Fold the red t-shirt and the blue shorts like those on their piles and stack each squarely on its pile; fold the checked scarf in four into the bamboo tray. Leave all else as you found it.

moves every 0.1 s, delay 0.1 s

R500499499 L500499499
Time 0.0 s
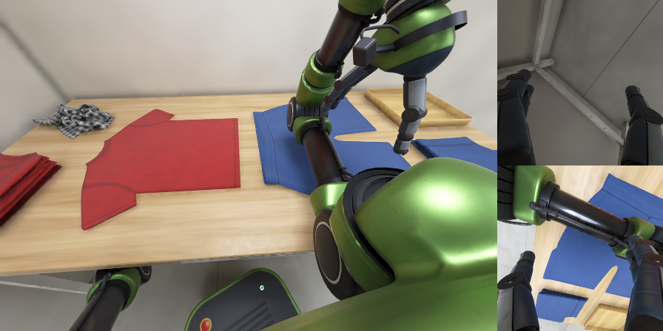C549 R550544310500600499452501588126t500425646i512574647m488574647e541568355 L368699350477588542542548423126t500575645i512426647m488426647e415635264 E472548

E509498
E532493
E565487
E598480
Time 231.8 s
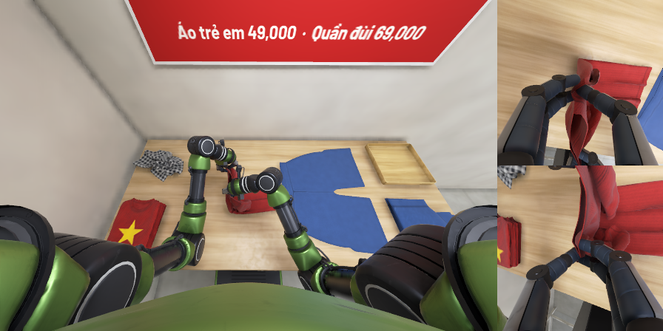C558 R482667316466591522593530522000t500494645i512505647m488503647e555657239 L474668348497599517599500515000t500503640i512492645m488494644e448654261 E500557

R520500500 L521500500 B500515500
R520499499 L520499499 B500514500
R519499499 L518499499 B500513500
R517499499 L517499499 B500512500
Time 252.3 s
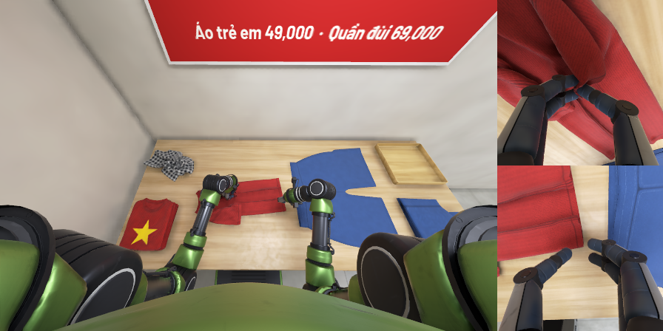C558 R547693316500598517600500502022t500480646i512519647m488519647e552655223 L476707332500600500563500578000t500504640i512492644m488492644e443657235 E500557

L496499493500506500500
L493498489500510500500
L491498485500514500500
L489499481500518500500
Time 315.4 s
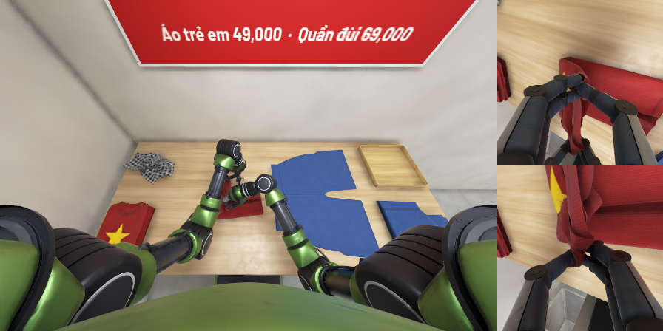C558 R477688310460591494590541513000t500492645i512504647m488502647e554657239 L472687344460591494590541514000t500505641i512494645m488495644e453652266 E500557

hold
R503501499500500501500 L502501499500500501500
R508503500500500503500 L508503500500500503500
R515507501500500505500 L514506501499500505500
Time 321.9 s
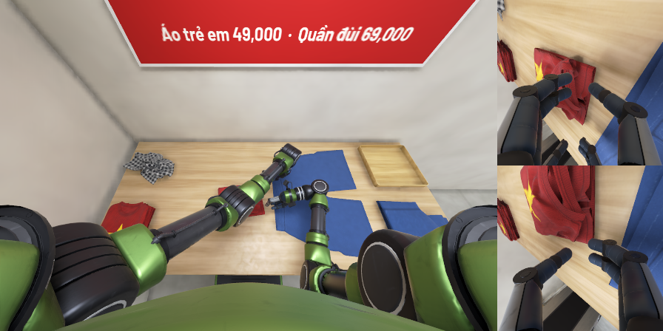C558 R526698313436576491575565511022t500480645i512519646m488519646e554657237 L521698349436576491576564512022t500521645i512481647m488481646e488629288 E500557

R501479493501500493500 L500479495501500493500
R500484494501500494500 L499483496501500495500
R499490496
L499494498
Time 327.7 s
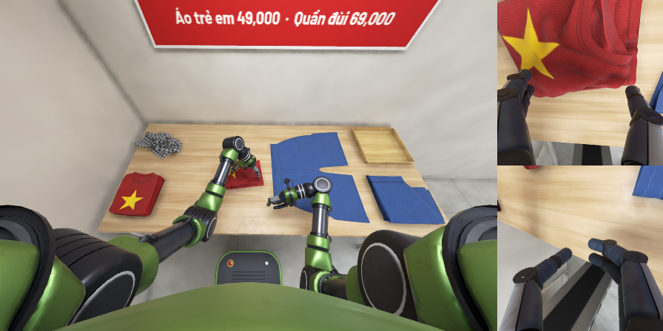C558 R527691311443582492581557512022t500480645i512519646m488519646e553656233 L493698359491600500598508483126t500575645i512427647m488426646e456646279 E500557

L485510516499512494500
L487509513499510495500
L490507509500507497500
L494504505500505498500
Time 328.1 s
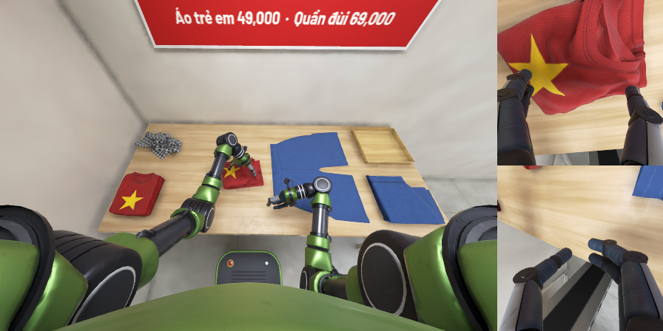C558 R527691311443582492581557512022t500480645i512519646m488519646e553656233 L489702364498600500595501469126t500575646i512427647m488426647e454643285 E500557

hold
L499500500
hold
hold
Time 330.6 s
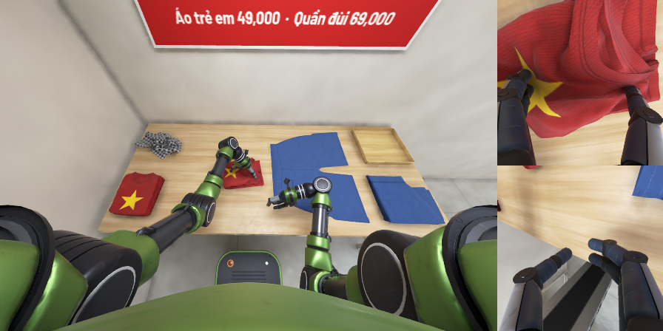C558 R527691311443582492581557512022t500480645i512519646m488519646e553656233 L490712366500600500594500466126t500575646i512426647m488426646e455641288 E500557

hold
L500501499
hold
hold
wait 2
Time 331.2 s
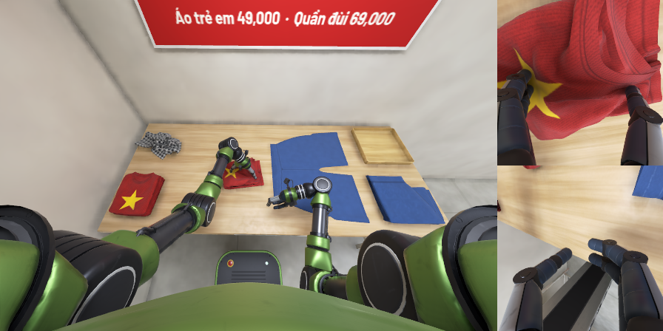C558 R527691311443582492581557512022t500480645i512519646m488519646e553656233 L490713366500600500594500466126t500575646i512425646m488426646e455641288 E500557

Li500499500
hold
L500501499
Lm500501501
hold
L499501500i500501501
hold
L499501499m500502500
L499501499i500501500
Lm500502500
L498501497500498499500
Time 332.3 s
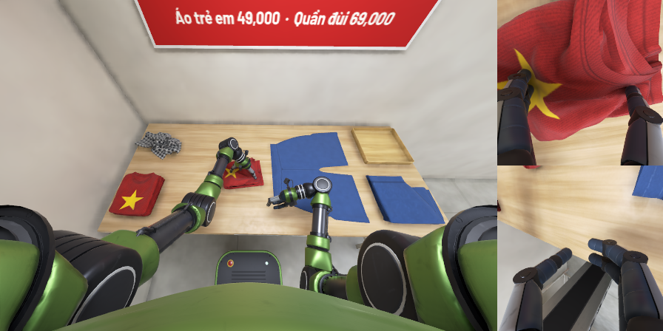C558 R527691311443582492581557512022t500480645i512519646m488519646e553656233 L490713366499600501594501466126t500575646i512426647m488426646e455641289 E500557

L497501495500496499500
L495501492500493499500
L493502489499490499500
L491502486499487499500
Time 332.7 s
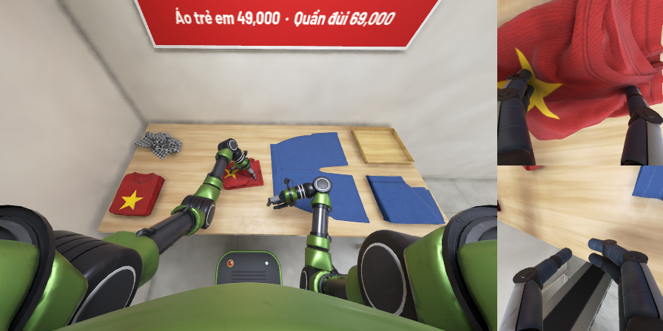C558 R527691311443582492581557512022t500480645i512519646m488519646e553656233 L489713365500600501595501470126t500575646i512426647m488426646e455642287 E500557

L490502483499485499500
L489501482500484500500
L489502481500484500500
L488502481500484499500
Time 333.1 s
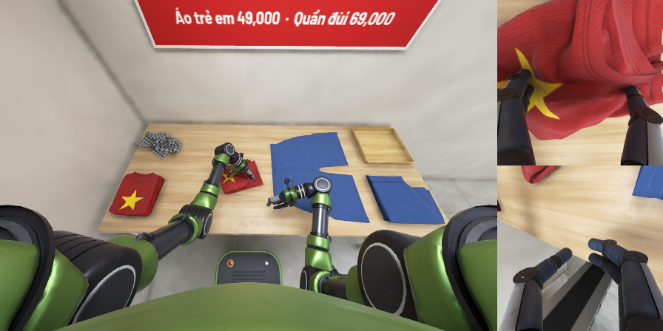C558 R527691311443582492581557512022t500480645i512519646m488519646e553656233 L487713361499600501599501485126t500575646i512426647m488426646e453647280 E500557

L488502480499484499500m500501501
L487502480499483499500
L487502480499483499500
L487503480500483499500t500500499
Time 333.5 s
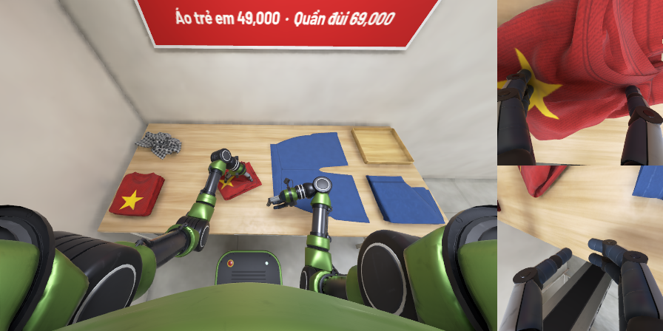C558 R527691311443582492581557512022t500480645i512519646m488519646e553656234 L483713355499600500600501503126t500575646i512426647m488426646e450651271 E500557

L487503480500483499500m500502501
L487503479500483499500
L486502479500483499500i500501500
L486502479500483499500
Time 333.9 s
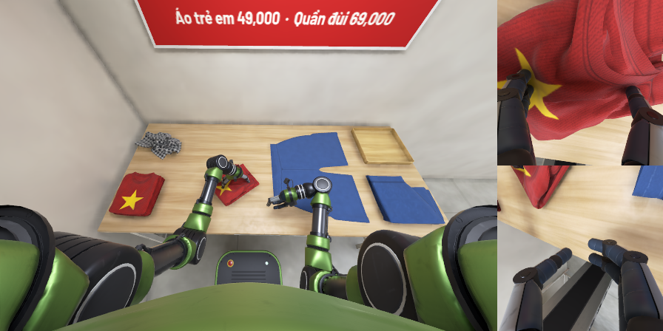C558 R527691311443582492581557512022t500480645i512519646m488519646e553656234 L479713350499600500598501521126t500575645i512426647m488426647e448654262 E500557

L486503479500483499500t500500501
L486503479500483499500
L485503478500483499500
L485503478500483498500
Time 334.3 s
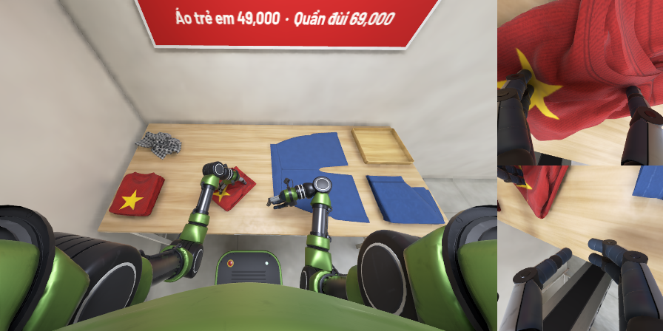C558 R527691311443582492581557512022t500480645i512519646m488519646e553656234 L475714344499600500593501538126t500576645i512426646m488426647e446656253 E500557

L484503477500483498500
L484502477500483499500
L484502477500483499500
L484503477500483499500
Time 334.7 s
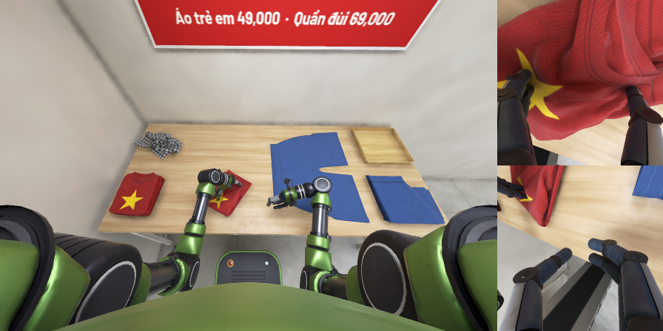C558 R527691311443582492581557512022t500480645i512519646m488519646e553656234 L470713337499600500584501554126t500576645i512427646m488426647e445657243 E500557

L484503477501483499500t500499500
L483503477501484499500
L483503476501484499500i500499500m500501500
L483503476501483499500
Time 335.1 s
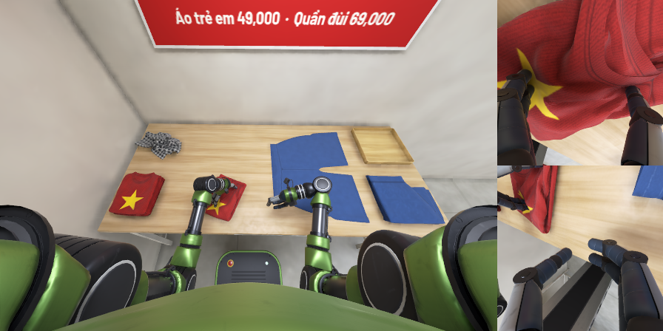C558 R527691311443582492581557512022t500480645i512519646m488519646e553656234 L465713331499600500573501568126t500575645i512427647m488427647e444657234 E500557

L483503476501483499500
L482503476501483499500t500499501
L482503476501484499500m500499500
L483502477501485499500
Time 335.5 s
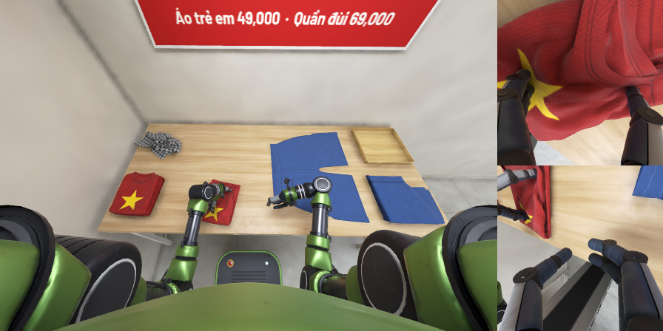C558 R527691311443582492581557512022t500480645i512519646m488519646e553656234 L460713324500600500560500580126t500575645i512426646m488427647e443656225 E500557

L485503479501486499500
L488503482501489499500
L490502486501492500500
L494502491501495500500
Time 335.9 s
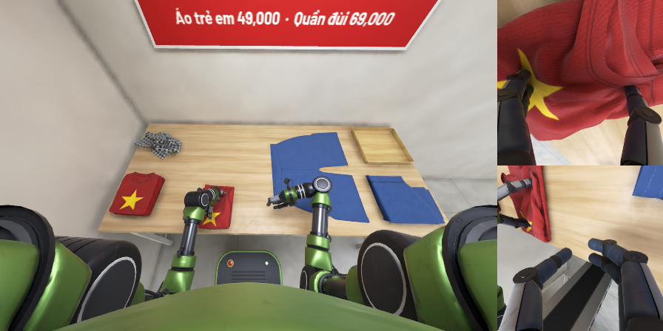C558 R527691311443582492581557512022t500480645i512519646m488519646e553656234 L456714318500600500548500588126t500575646i512426646m488426646e443654218 E500557

hold
Li500501501
Lt500500499i500501500
hold
Lm500501501
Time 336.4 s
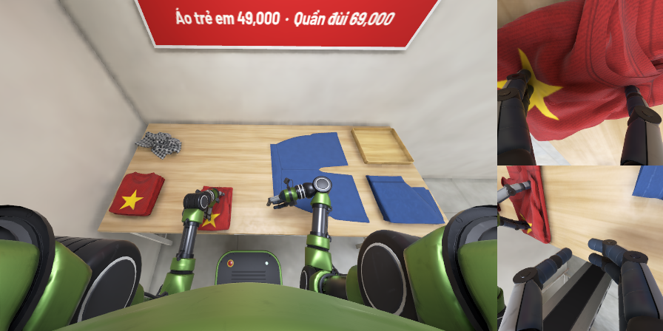C558 R527691311443582492581557512022t500480645i512519646m488519646e553656234 L455713317499600500545500589126t500575646i512426647m488426646e443654215 E500557

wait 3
L500503497i500500501
L499502493t500500501
L499502487
L499502483
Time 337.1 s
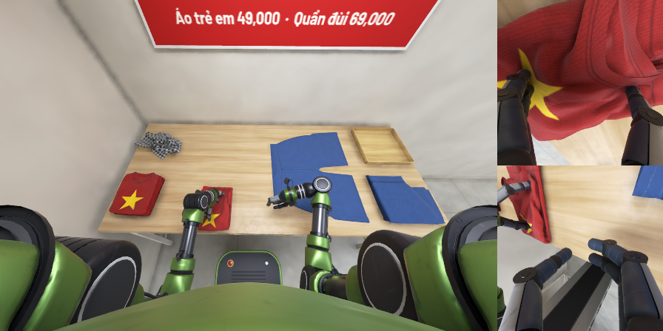C558 R527691311443582492581557512022t500480645i512519646m488519646e553656234 L455713317499600500545501589126t500575645i512426647m488426647e443654215 E500557

L499502481i500501500
L499503481m500500499
L499502481
L499502481
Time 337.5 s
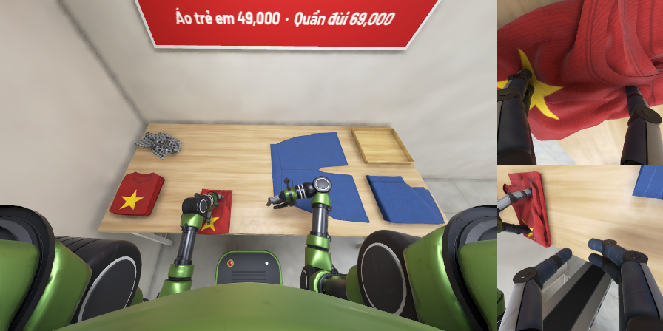C558 R527691311443582492581557512022t500480645i512519646m488519646e553656234 L454713312499600500545500589126t500575646i512427647m488426647e443652210 E500557

L499502480
L499502481i500499500
L499502481
L499502486
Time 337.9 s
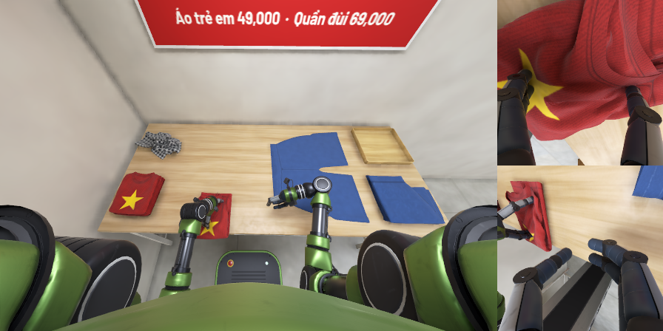C558 R527691311443582492581557512022t500480645i512519646m488519646e553657234 L454713306499600500545500589126t500575646i512427647m488426646e443651205 E500557

Lt500499500m500500501
hold
hold
hold
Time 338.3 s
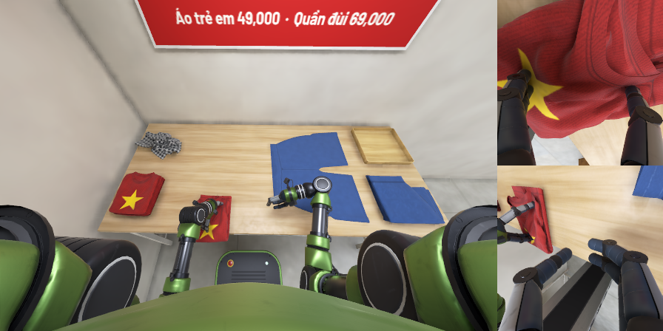C558 R527691311443582492581557512022t500480645i512519646m488519646e553656234 L454713304499600500545500589126t500575646i512426647m488425647e443649202 E500557

Li500500499
hold
L500501498
L500494498
L500485498
L500476498500501499500
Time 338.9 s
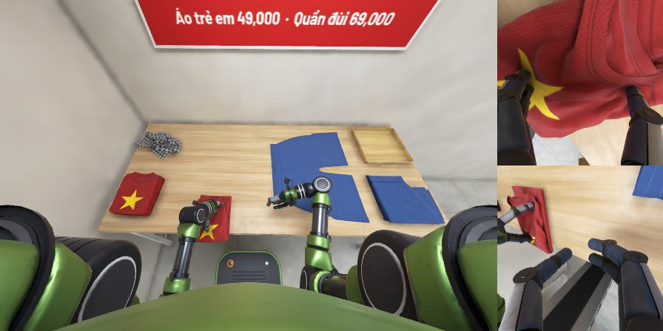C558 R527691311443582492581557512022t500480645i512519646m488519646e553656234 L454713303500600500545500589126t500575646i512426646m488426647e443649202 E500557

L500470499500504499500i500500501
L499470500500510500500
L498473501500516500500t500495500i500507501m500505500
L497477502500520500500t500488500i500513500m500512500
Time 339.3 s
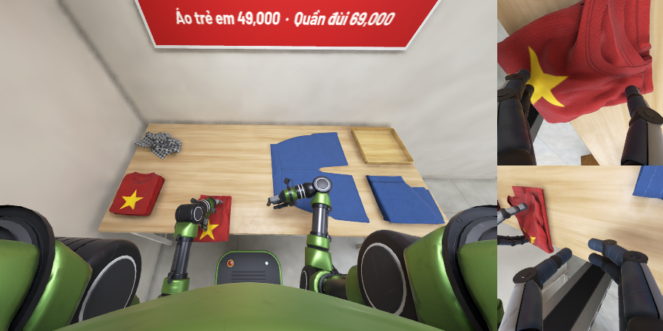C558 R527691311443582492581557512022t500480645i512519646m488519646e553656234 L454705303500600500549500587126t500575646i512425646m488426647e444649202 E500557

L496480503500521499500
L494483504500522499500t500489499i500510499m500510499
L493485505500522500500t500489499i500511499m500510499
L492487506500522500500t500489500i500512500m500511500
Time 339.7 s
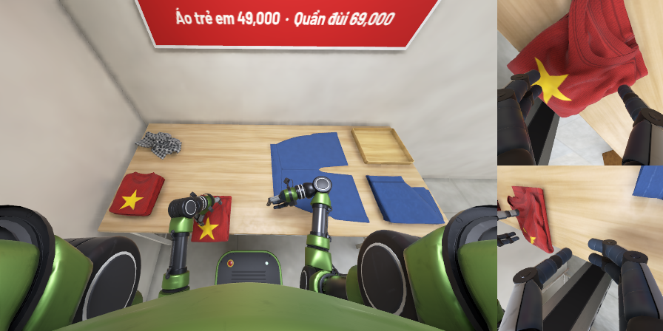C558 R527691311443582492581557512022t500480645i512519646m488519646e553657234 L453698304500600500567500574107t500562646i512439647m488438647e447651205 E500557

L491489507500522500500t500488500i500513500m500512500
L490493507500520500500t500487500i500513500m500512500
L490495507500518500500t500488500i500513500m500511500
L492497506500514500500t500495500i500506500m500510500
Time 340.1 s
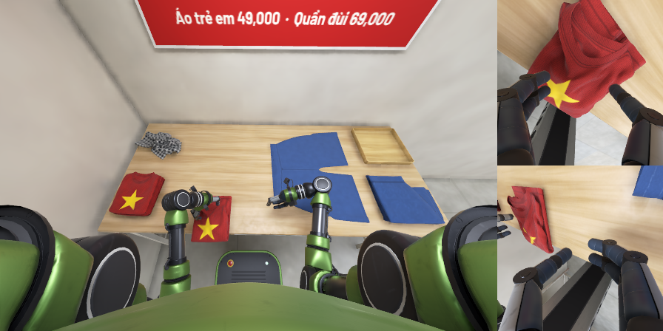C558 R527691311443582492581557512022t500480645i512519646m488519646e553657234 L450695306500600500583500556079t500549645i512453646m488452647e448653212 E500557

L494498504500510499500t500495500i500505500m500505500
L496499502500506499500t500499500i500501500m500501500
Lt500490499i500508500m500506500
Lt500499500i500501500m500501500
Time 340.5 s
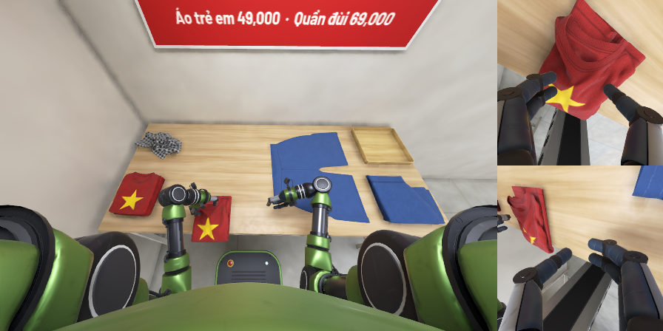C558 R527691311443582492581557512022t500480645i512519646m488519646e553656234 L448694308501600500589499545064t500541645i512461646m488460647e449654217 E500557

Lt500489498i500508499m500509499
Lt500502500i500498500m500499500
Lm500499500
Lt500505501 B499500500
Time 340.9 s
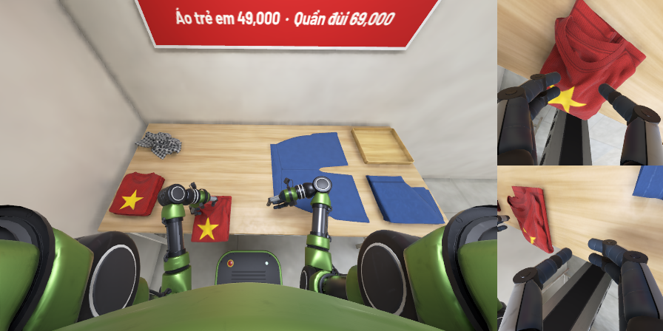C558 R527691311443582492581557512022t500480645i512519646m488519646e553656234 L448694308501600500590499544051t500534644i512466646m488465646e449654217 E500557

B493500500
B481500500
B468500500
B457500500
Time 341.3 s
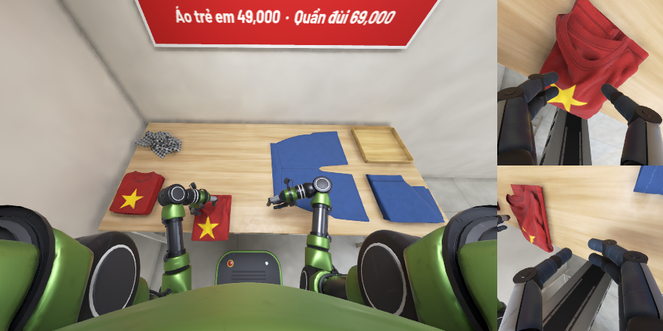C558 R527692310443582492581557512022t500480645i512519646m488519646e553656231 L448694307501600500590499544059t500539645i512462646m488462647e449654214 E500557

B448499500
R500499497 B441499500
B438500499
B437500499
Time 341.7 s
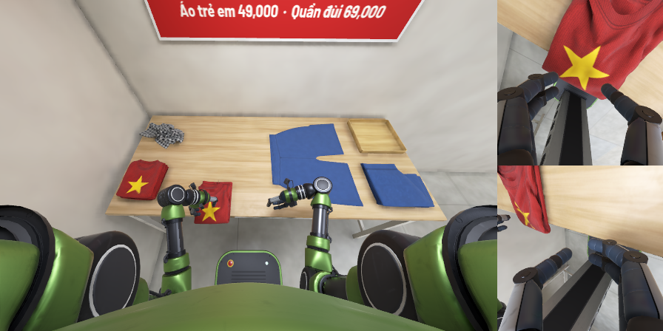C558 R527691310443582492581557512022t500480645i512519646m488519646e553656233 L448694307501600500590499544059t500539645i512462646m488462647e449654216 E500557

B437499500
B441499500
B447500500
B456500500
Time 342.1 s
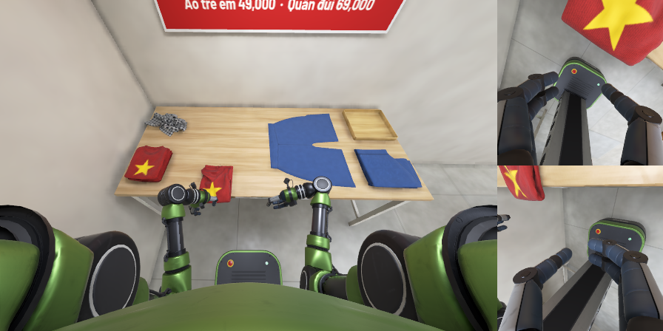C558 R527691311443582492581557512022t500480645i512519646m488519646e554657234 L448694308501600500590499544059t500539645i512462646m488462647e449654218 E500557

B466500500
L500501503 B478500500
B490500500
hold
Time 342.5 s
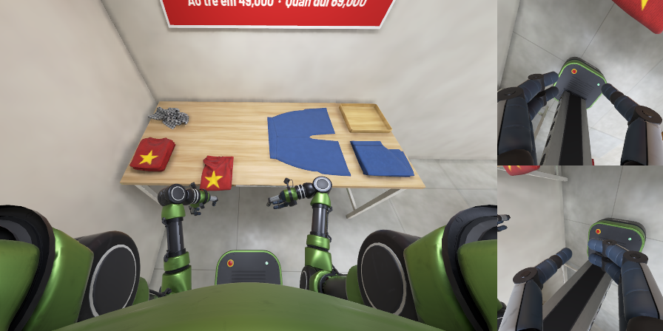C558 R527691312443582493581557512022t500480645i512519646m488519646e553657236 L448694309501600501590499544059t500539645i512462646m488462647e449654219 E500557

hold
hold
hold
hold
